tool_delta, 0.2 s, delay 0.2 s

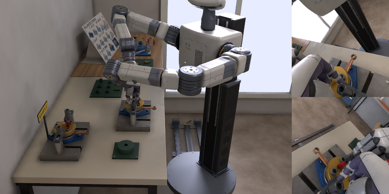R -62 713 1385, 0 100 0, 23 0 -97, 12, tips 15 28 124, 15 66 125, 6 44 64, -10 42 57, -22 41 51. L -66 712 1251, 1 100 0, -60 0 -80, 12, tips 14 -27 124, 16 -64 126, 6 -44 62, -10 -42 56, -22 -41 52. Camera 842, -1 48 88, 100 1 0

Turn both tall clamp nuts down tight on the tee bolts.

R500501500500500424505t500496500i500503500m500499508r500499506l500499505 L500501501500500425506t500504500i500493500m500501510r500501506l501501505
